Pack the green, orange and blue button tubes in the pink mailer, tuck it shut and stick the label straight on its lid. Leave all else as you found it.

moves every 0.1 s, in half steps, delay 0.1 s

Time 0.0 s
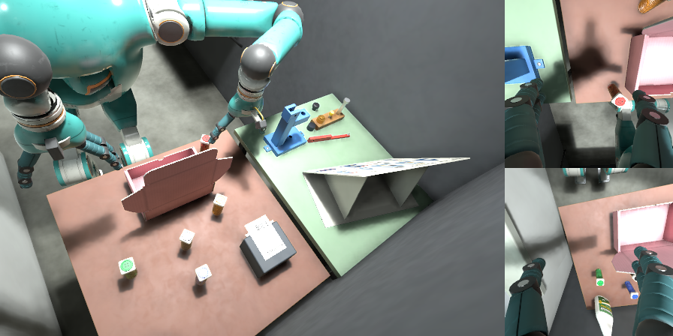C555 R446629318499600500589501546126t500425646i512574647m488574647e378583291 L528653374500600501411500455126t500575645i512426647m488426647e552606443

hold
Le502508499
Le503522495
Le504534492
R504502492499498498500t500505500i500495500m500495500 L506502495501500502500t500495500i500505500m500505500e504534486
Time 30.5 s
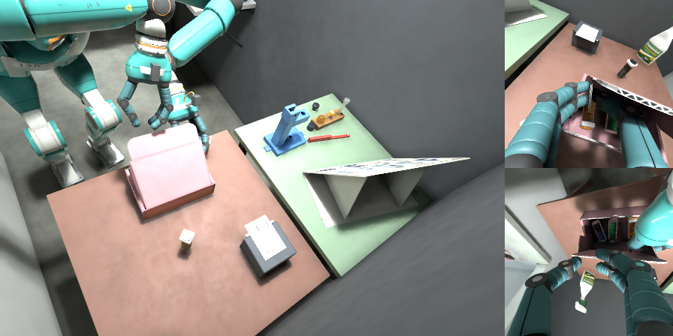C555 R471631353494587451589527537020t500481646i512517646m488518647e408581349 L502658358549553431430478432000t500508646i512494646m488494646e509610461

R508522485
R503518495
R498512501
R498506504
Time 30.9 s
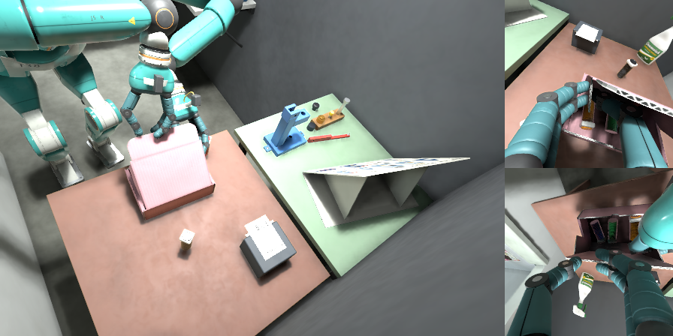C555 R473635351495587451589527538020t500481646i512517646m488518647e409584349 L502658358549553431430478432000t500508646i512494646m488494646e509610461

Li500509496m500519490
hold
hold
L503500500t500490496i500505499m500510496
Rm500501500 L506500500t500499500i500501500m500501500
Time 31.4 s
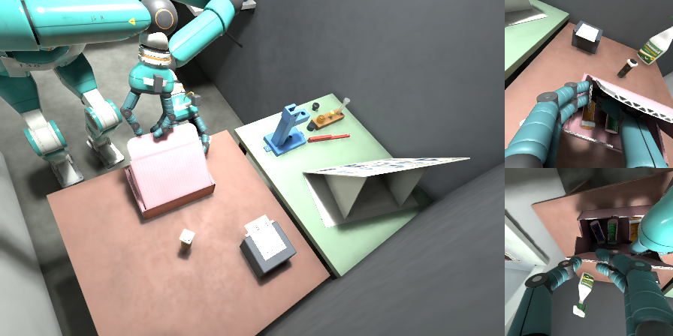C555 R472635351495587451589527538020t500481646i512517646m488518647e409584349 L502658358549553431430478432000t500508646i512494646m488494646e509611461

L507500502t500501500i500498500m500499500
L507500505t500502499i500497499m500498499
L501494510497504503500t500503499i500495500m500498499
L494486518497510505500t500507499i500491500m500493499
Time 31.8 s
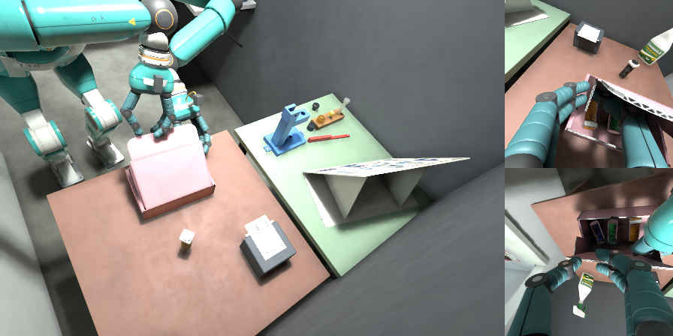C555 R472635351495587451589527538020t500481646i512517646m488518647e409584349 L504658358549553431430477433003t500511646i512493645m488490647e509610462

L482476534495518510500t500509500i500491501m500491499
L479470547493524514500t500507500m500491499
L496476548493522511500t500503500i500496501m500494499
L523484543494516508500m500499500
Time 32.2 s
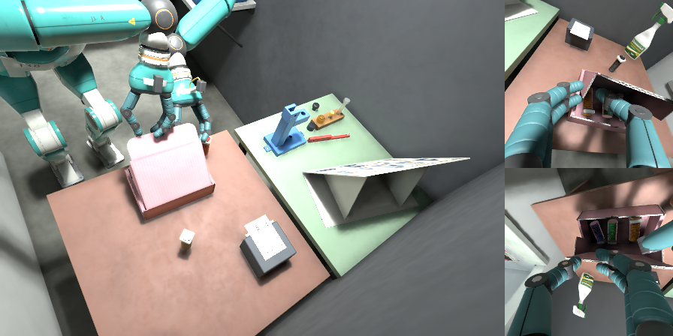C555 R472635351495587451589527538020t500480646i512517646m488518647e409584349 L500653366535553423423469444020t500519646i512484646m488481646e509605475

L552492540497508505500m500502500
L570494533501504504500i500499500e481466552
Rt500501499 L565484500508506506500e491464508
L553472463513508512500e504472471
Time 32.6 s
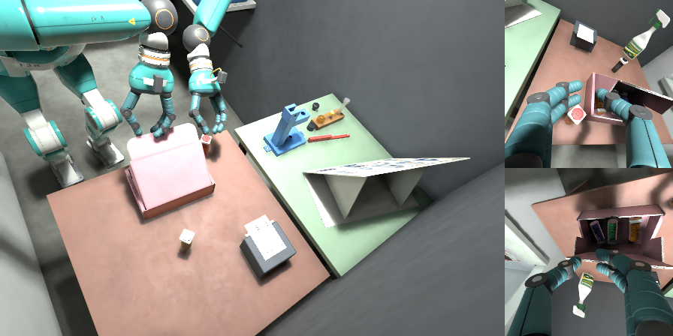C555 R472635351495587451589527538020t500480646i512517646m488518647e409584349 L511651374528554421421466449020t500519645i512482647m488481646e505598490

L537468435516512516500
L514470415517514520500
L490476401518514521500
Rt500500501 L467490399518514519500
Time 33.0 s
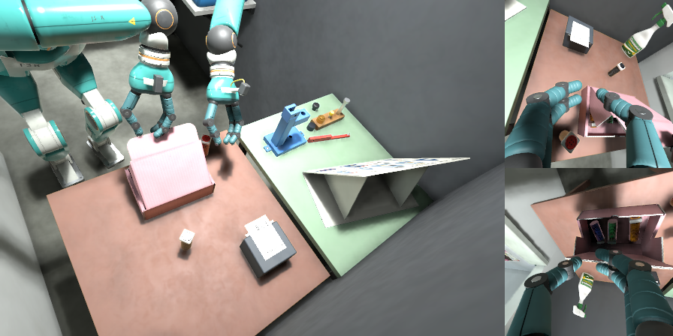C555 R472635351495587451589527538019t500481645i512517646m488518646e409584349 L518644358514565425422461451020t500519645i512482647m488482646e507594478

L456502401518514519500
L447512406518514519500
L444518412517514517500
Rt500499500 L442526416515512518500e475518393
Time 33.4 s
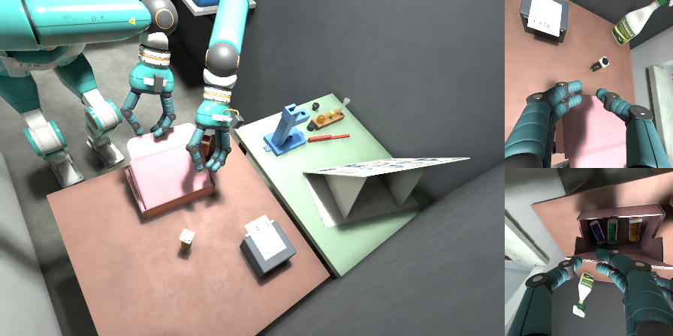C555 R472635351495587451589527538019t500481646i512517646m488518647e409584349 L507646337497576435422457454020t500519645i512482647m488482646e507595453

L442538418514510517500e466520392
L444548424516510516500
L450558435514510514500
L463568453510508512500
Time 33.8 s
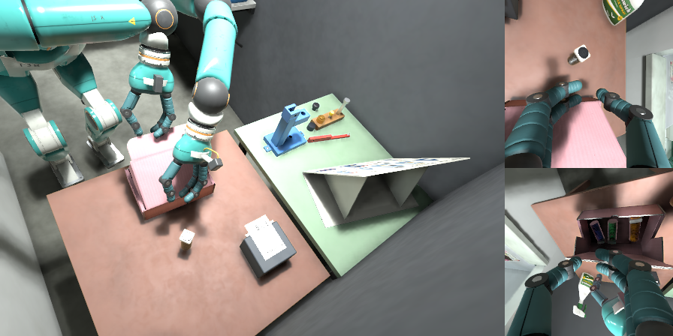C555 R472635351495587451589527538020t500481645i512517646m488518647e409584349 L494655321481581445424452455020t500519645i512482647m488482646e500601429

L475568474508506509500
L485556497
L492540509
L499522508
